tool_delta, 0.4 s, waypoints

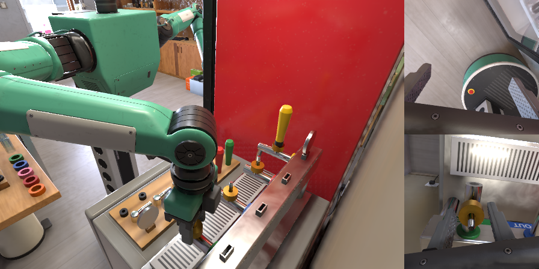R -18 383 264, -1 100 0, 42 0 91, 44. L 53 599 1248, 0 100 -1, 2 -1 -100, 110. Base. Camera 1431, 0 55 84, 100 1 0

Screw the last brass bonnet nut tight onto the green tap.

R500499500500500397501 L500500500 B500500500
